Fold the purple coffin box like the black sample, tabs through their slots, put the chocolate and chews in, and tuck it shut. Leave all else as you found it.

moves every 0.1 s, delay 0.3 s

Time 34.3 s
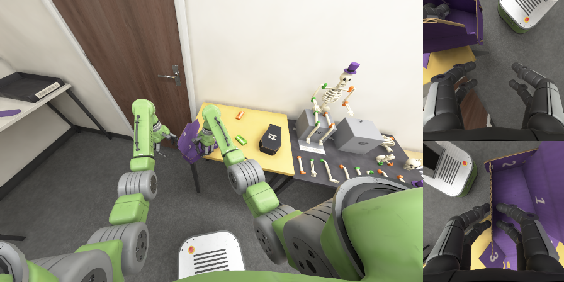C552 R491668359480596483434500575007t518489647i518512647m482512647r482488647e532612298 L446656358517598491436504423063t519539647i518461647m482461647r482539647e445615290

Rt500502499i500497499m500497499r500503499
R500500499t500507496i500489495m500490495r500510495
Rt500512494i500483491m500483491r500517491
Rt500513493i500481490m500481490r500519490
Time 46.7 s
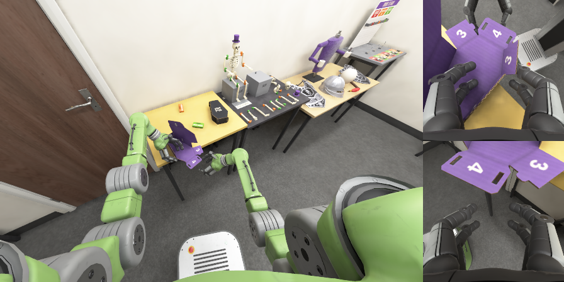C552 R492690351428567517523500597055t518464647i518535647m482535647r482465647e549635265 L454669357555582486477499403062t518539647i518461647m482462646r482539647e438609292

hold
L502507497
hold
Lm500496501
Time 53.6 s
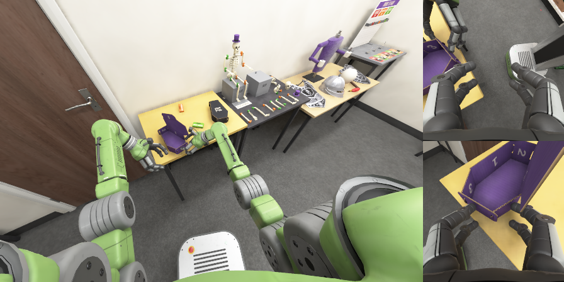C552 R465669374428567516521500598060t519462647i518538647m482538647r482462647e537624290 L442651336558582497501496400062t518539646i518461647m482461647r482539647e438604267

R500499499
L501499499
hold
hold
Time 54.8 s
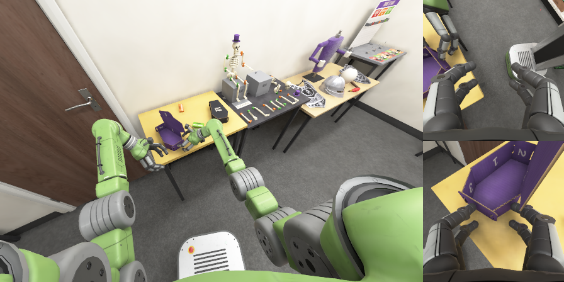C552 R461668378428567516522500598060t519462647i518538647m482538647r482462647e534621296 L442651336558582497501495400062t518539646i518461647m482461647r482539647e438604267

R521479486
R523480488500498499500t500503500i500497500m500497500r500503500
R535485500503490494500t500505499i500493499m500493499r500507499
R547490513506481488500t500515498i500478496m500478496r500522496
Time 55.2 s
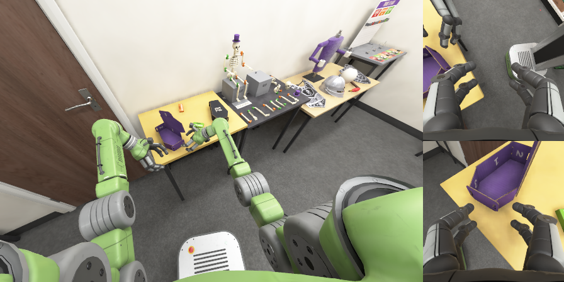C552 R469662375428567517522500598068t519458647i518542647m482542647r482458647e537622291 L442651336558582497501495400062t518539646i518461647m482461647r482539647e438604267

R554492519506477485500t500502500i500498500m500498500r500502500
R556493520506476484500
R556492519507476483500
R556492517507476483500 L500499498
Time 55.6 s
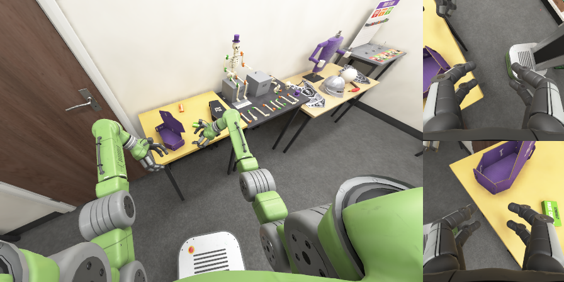C552 R485657377434574508503492600045t519468645i518529645m482529645r482471645e541619294 L442651336558582497501496400062t518539646i518461647m482461647r482539647e438604268

R555492517507476484500
R555492517507476484500
R555492518508476483500
R555492518508476483500
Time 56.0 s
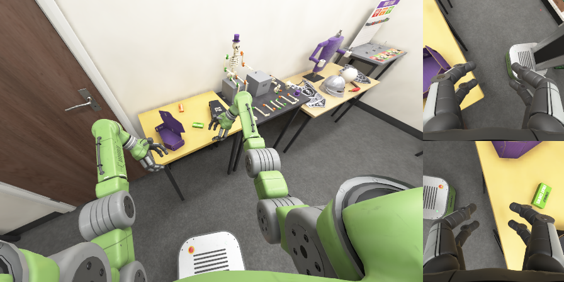C552 R513654386455589495461485591058t519463646i518537647m482537647r482463647e547605312 L442651336558582497501496400062t518539646i518461647m482461647r482539647e438604267

R554492517507476484500
R554492517507476484500
R554493517508476483500
R551493515508478484500
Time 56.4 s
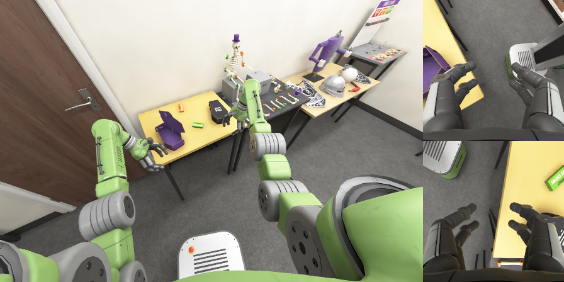C552 R534652393476597493432488573058t519463646i518537647m482537647r482463647e549599319 L442651336558582497501495400062t518539646i518461647m482461647r482539647e438604267

R531495508505486490500e505506505 Le499499502
R511498502
hold
hold
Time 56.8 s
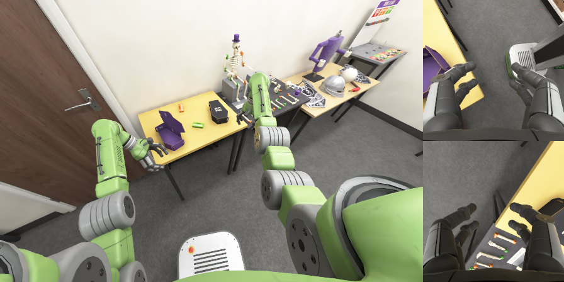C552 R556649400498600499411499546058t519463646i518537647m482537647r482463647e554596324 L442651336558582497501495400062t518539646i518461647m482461647r482539647e438604267

hold
hold
R500499498
R499498497
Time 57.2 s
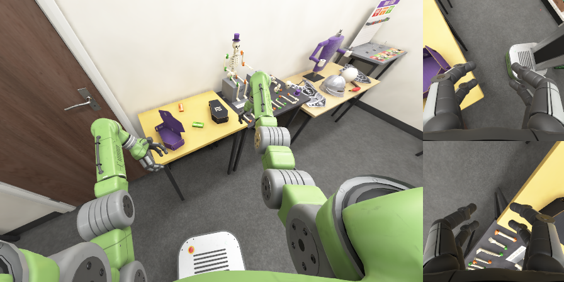C552 R557649401500600500410500544058t519463646i518537647m482537647r482463647e554597324 L442650336558582497501495400062t518539646i518461647m482461647r482539647e438602267

hold
hold
hold
B502498503
B506494511
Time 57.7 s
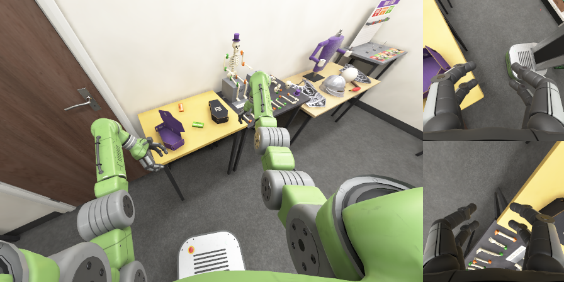C552 R557648400500600500410500544058t519463646i518537647m482537647r482463647e554597324 L442650336558582497501495400062t518539646i518461647m482461647r482539647e438603267

B513489523
B520483535
R501502502 B527478546
B532474556
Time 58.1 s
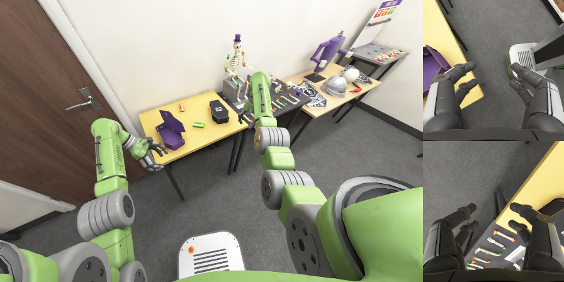C552 R557648401500600500410500544058t519463646i518537647m482537647r482463647e554597325 L442650336558582497501496400062t518539646i518461647m482461647r482539647e438603268

B537471564
B541468570
B544466574
B544465576
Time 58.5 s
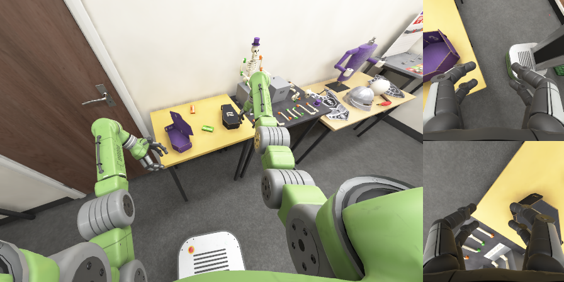C552 R557649401500600500410500544058t519463646i518537647m482537647r482463647e554597325 L442650336558582497501495400062t518539646i518461647m482461647r482539647e438603268

B545465577
B544466575
B541468571
B537471565
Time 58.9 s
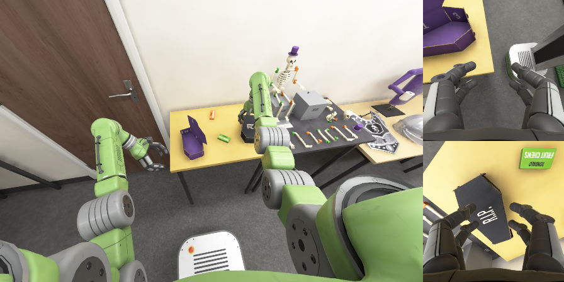C552 R557649401500600500410500544058t519463646i518537647m482537647r482463647e552597328 L442650336557582497501495400062t518539646i518461647m482461647r482539647e438603268

B533474558
B528478549
B521482538
B515488526
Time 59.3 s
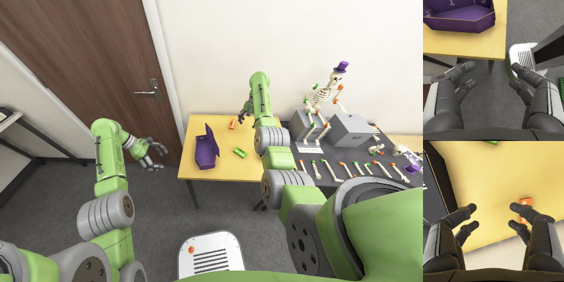C552 R557649400500600500410500544058t519463646i518537647m482537647r482463647e553597323 L442650335557582497501495400062t518539646i518461647m482461647r482539647e437602266

B508493514
hold
hold
hold
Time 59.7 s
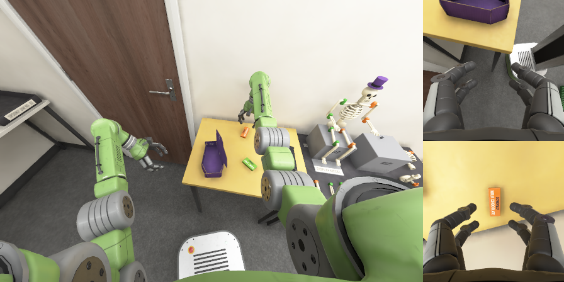C552 R557649400500600500410500544058t519463646i518537647m482537647r482463647e553597322 L442650335558582497501495400062t518539646i518461647m482461647r482539647e438602265

hold
hold
hold
hold
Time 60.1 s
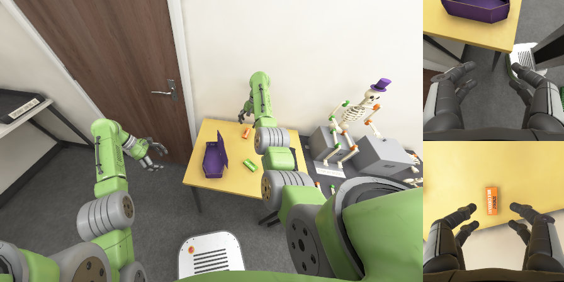C552 R557648401500600500410500544058t519463646i518537647m482537647r482463647e554597324 L442650336558582497501496400062t518539646i518461647m482461647r482539647e438603267

hold
hold
R502518498
R505535498
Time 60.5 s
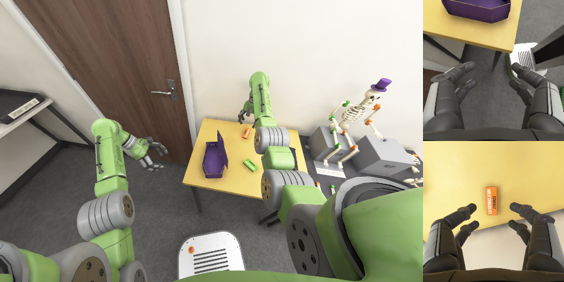C552 R557649400500600500410500544058t519463646i518537647m482537647r482463647e554597323 L442650335558582497501495400062t518539646i518461647m482461647r482539647e438602267

R504527498
R502508499
R500500499
hold
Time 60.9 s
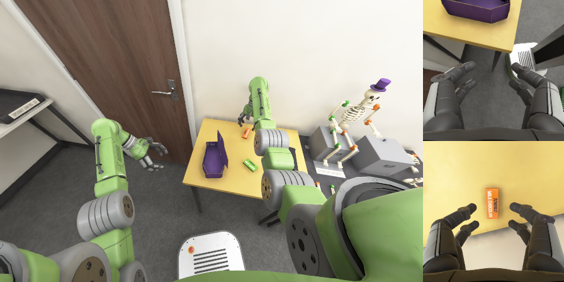C552 R558656401500600500410500544058t519463646i518537647m482537647r482463647e554600324 L442650336558582497501496400062t518539646i518461647m482461647r482539647e438603267

hold
hold
hold
R500511499500501500500
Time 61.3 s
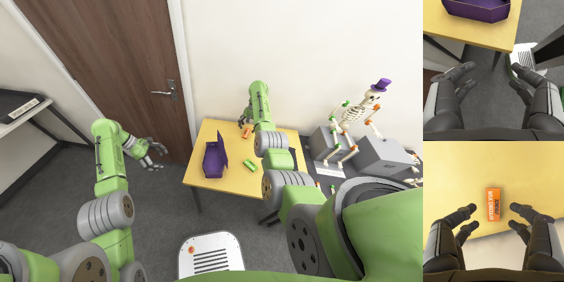C552 R558659400500600500410500544058t519463646i518537647m482537647r482463647e554601323 L442650336558582497501495400062t518539646i518461647m482461647r482539647e438603267

R500521499
R500521499
R500516499
R500514498
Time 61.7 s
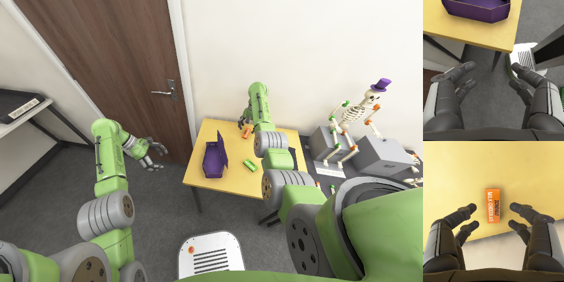C552 R558663401500600500411500545058t519463646i518537647m482537647r482463647e554602323 L442650336558582497501495400062t518539646i518461647m482461647r482539647e438602267

R500513498
R500507499
hold
R500499498
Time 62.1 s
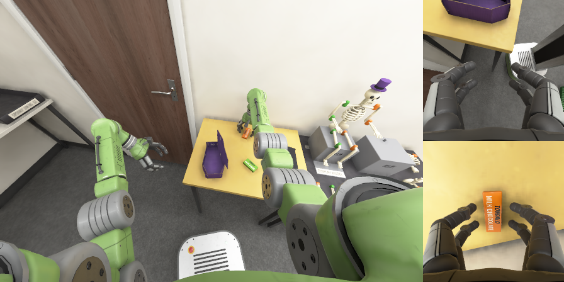C552 R558670401500600500411500545058t519463646i518537647m482537647r482463647e554604323 L442650336558582497501495400062t518539646i518461647m482461647r482539647e438603267

Rt500502500i500497500m500497500r500503500
Rt500508500i500492500m500492500r500508500
Rt500512500i500488500m500488500r500512500
Rt500512500i500488500m500488500r500512500
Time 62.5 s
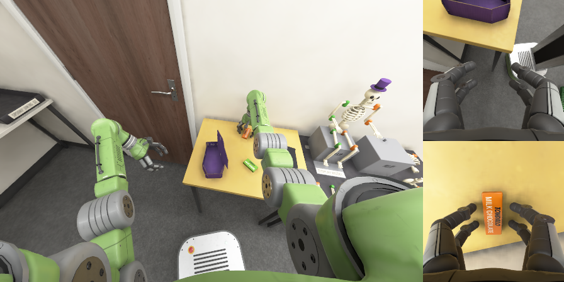C552 R558671401500600500411500545058t519463646i518537647m482537647r482463647e555604323 L442650336558582497501495400062t518539646i518461647m482461647r482539647e438603267

Rt500511500i500488500m500489500r500512500
Rt500503500i500494499m500495499r500505499
Rt500506498i500490497m500491497r500509497
Rt500508497i500487495m500487495r500513495
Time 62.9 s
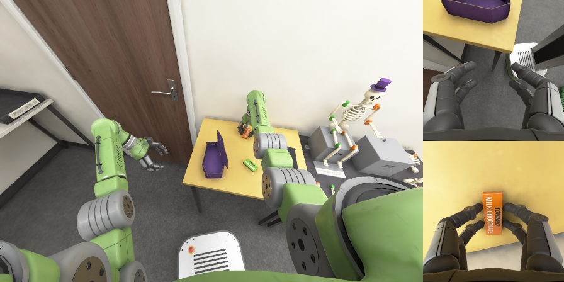C552 R558671401500600500411500545034t519475646i518525647m482525647r482475647e554604323 L442650336558582497501495400062t518539646i518461647m482461647r482539647e438603267

Rm500488496
hold
hold
R500491498
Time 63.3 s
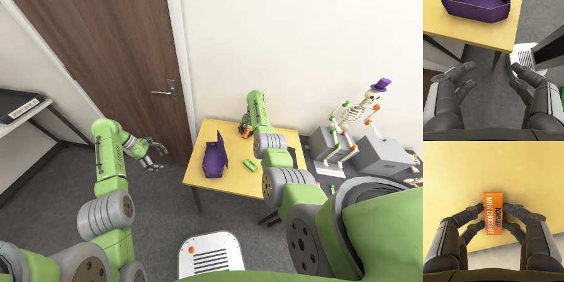C552 R558671401500600500411500545029t519477646i518522646m482522646r482477646e554604323 L442650336558582497501495400062t518539646i518461647m482461647r482539647e438603267

R500483498
R500472499
R496463498
R479459496
R461460494500500500500
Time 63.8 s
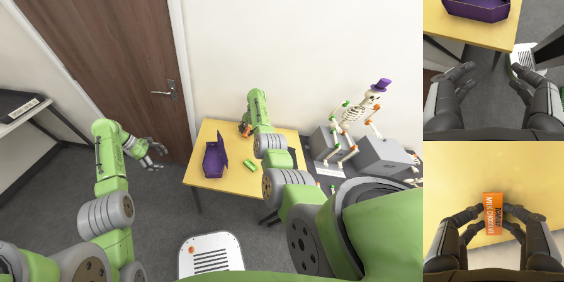C552 R558668401500600500411500545029t519477646i518522646m482522646r482477646e554604323 L442650336558582497501495400062t518539646i518461647m482461647r482539647e438602267

R451463492
R447464491500500501500e475488498
R446467489e474489497
R445471486500501501500
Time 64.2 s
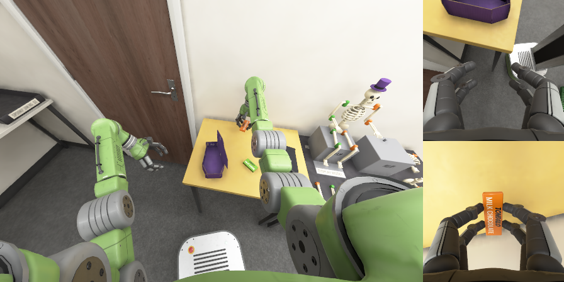C552 R547649400500600501411500545029t519477646i518522646m482522646r482477646e547598322 L442650336557582497501495400062t518539646i518461647m482461647r482539647e438602267

R444476483500505501500
R444481479500509501500
R445487474500516501500
R448494468500522501500
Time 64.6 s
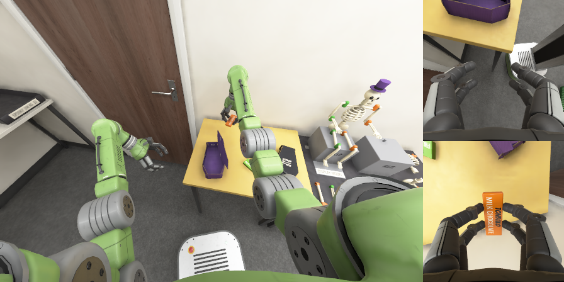C552 R524637394499600502411498547029t519477646i518522646m482522646r482477646e537594319 L442651336558582497501495400062t518539646i518461647m482461647r482539647e438603267

R455505460499526501500
R465514454499528501500
R480523450499528501500
R494529447498526501500
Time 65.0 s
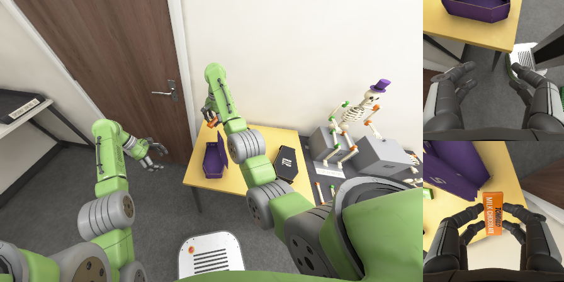C552 R503633385499600503424497565029t519477646i518522646m482522646r482477646e529591312 L442651336558582497501495400062t518539646i518461647m482461647r482539647e438603267

R507532447498524500500
R517532449498522500500e519526457
R525532451498519500500
R529529456498516500500
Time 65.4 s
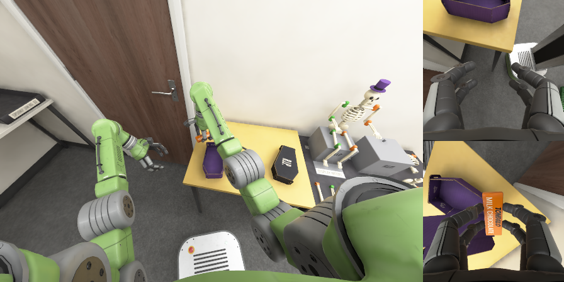C552 R493642364499600503455497589029t519477646i518522646m482522646r482477646e528599295 L442651336558582497501495400062t518539646i518461647m482461647r482539647e438603267

R520517473498510500500
R508506490
hold
hold
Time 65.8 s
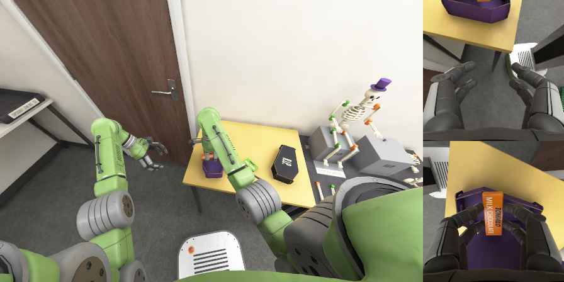C552 R503655342499600501485499599029t519477646i518522646m482522646r482477646e539608274 L442650336558582497501495400062t518539646i518461647m482461647r482539647e438602268

hold
hold
R502500498
R502500499
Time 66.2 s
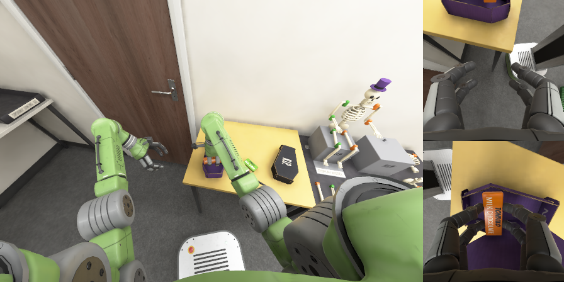C552 R504656341500600500486500599029t519477646i518522646m482522646r482477646e539608274 L442650336558582497501495400062t518539646i518461647m482461647r482539647e438602267

hold
hold
R501500499
hold
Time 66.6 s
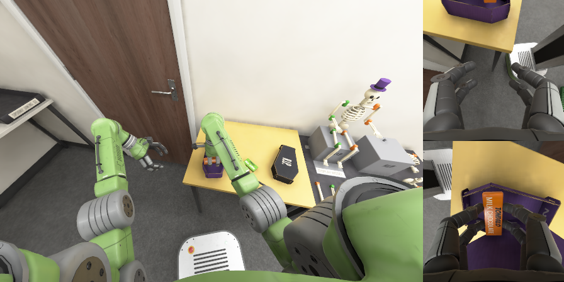C552 R504656341500600500486500599029t519477646i518522646m482522646r482477646e539608274 L442650336558582497501496400062t518539646i518461647m482461647r482539647e438602268

R502504499t500509497i500489497m500489497
R504512499
R504518499
R502521499
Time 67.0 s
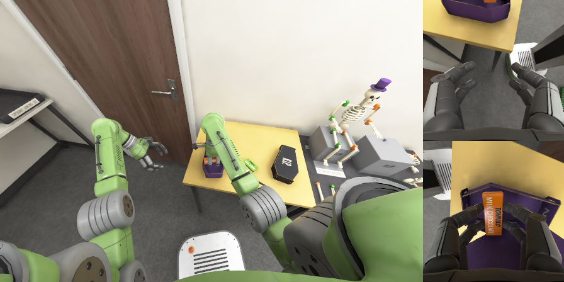C552 R504656341500600500486500599029t519477646i518522646m482522646r482477646e539608273 L442650336558582497501495400062t518539646i518461647m482461647r482539647e438602267

R501520499
R501517499
R501513499
R501510499501500500500
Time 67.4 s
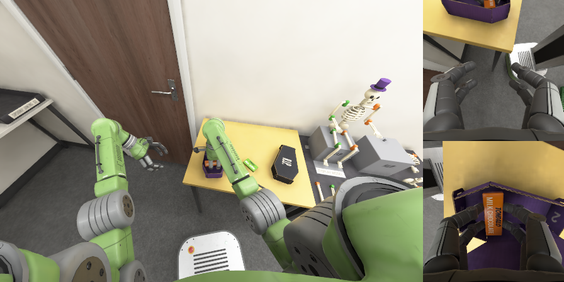C552 R505664341500600500486500599029t519478646i518523646m482523646r482477646e540612273 L442650336558582497501495400062t518539646i518461647m482461647r482539647e438602267

R501507499t500504499i500494499m500494499r500506499
Rt500499500i500499500m500499500r500501500e498515503
Ri500501500m500501500r500499500
Rt500499500i500502500m500501500r500498500
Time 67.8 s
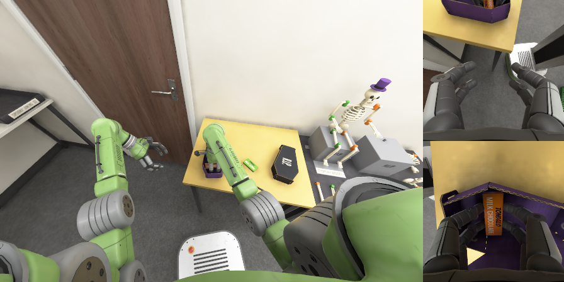C552 R506670341500600500486500599029t519478646i518523646m482523646r482477646e540615272 L442650336558582497501495400062t518539646i518461647m482461647r482539647e438602267

Rt500498500i500502500m500502500r500498500
Rt500497500i500503500m500503500r500498500
Rt500495500i500505500m500505500r500495500
hold
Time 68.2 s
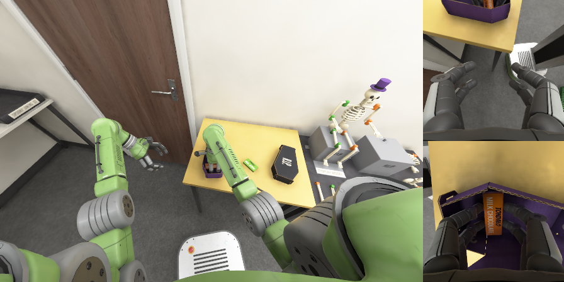C552 R505670341500600500486500599033t519476646i518525647m482525647r482475646e540617272 L442650336558582497501495400062t518539646i518461647m482461647r482539647e438602267

Rt500497500m500503500
hold
Rm500501500r500499500
hold
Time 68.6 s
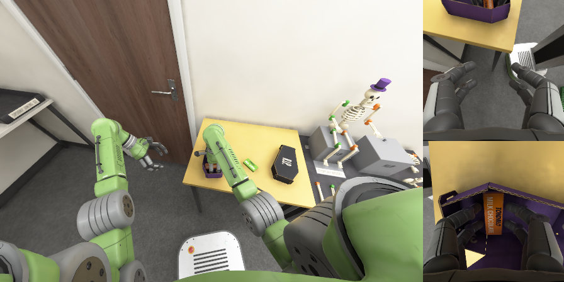C552 R505670341500600500486500599043t519471646i518530647m482529647r482471647e540616272 L442650336558582497501495400062t518539646i518461647m482461647r482539647e438602268

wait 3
R500499499
Re498510504
Re498510504
R500500500e499507503 Le500499501
hold
R501498499
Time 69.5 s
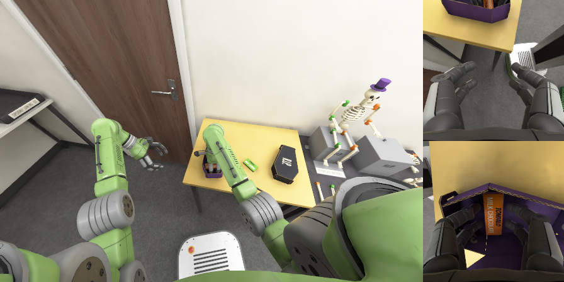C552 R505670341500600500486500599044t519470646i518530647m482530647r482470647e540617272 L442650336558582497501495400062t518539646i518461647m482461647r482539647e438602268

R501489499
R500479499
R498468499
R495460501t500497500i500503500m500503500r500497500e494482510
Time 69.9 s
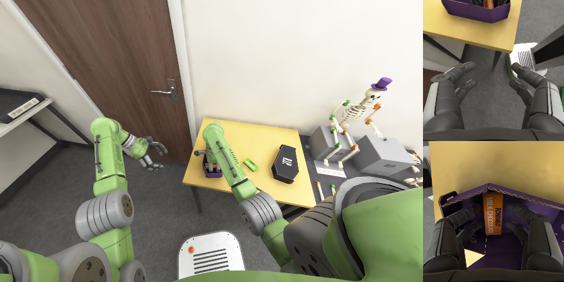C552 R505668341500600500486499599044t519470646i518530647m482530647r482470647e540617272 L442649336558582497501495400062t518539646i518461647m482461647r482539647e438601267

R489458515500500499500t500496500i500504500m500504500r500496500e487480524
R483460531t500498500i500503500m500503500r500498500
R483461540500500498500t500494500i500506500m500506500r500494500
R488461541t500497500i500503500m500503500r500497500
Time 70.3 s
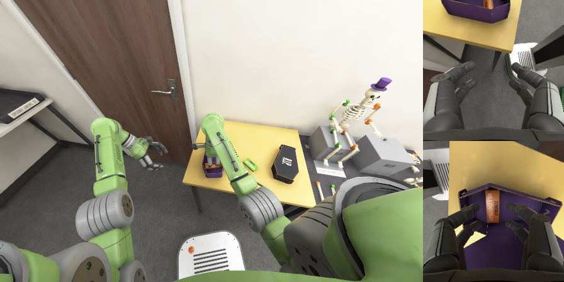C552 R502653344500600501486499599049t519468646i518532647m482532647r482468647e537611278 L442650336558582497501496400062t518539646i518461647m482461647r482539647e438602268

R496459542501500499500t500494500i500506500m500506500r500494500
R506460541501501499500
R520465537501509499500
R533472532502517499500
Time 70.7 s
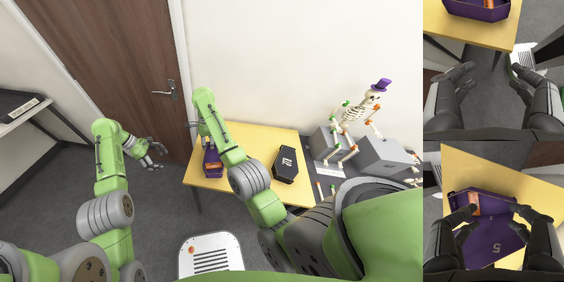C552 R497638359503600500486500599057t519464646i518536647m482536647r482464646e530599290 L442650336558582497501495400062t518539646i518461647m482461647r482539647e438602267

R545485521503523499500
R553497509502526500500
R556508497502525500500e526511492 Le499499502
R555515487502524501500e526520484 Le499498502
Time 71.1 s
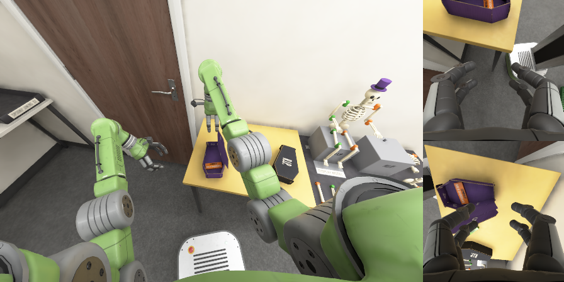C552 R507624375505600501503499600063t519460646i518540647m482540647r482461646e530585304 L442650336558582497501496400062t518539646i518461647m482461647r482539647e438602267

R550522479501522501500
R546526474500520501500
R540531469500518501500e511512485 Le499504502
R535533466500517501500
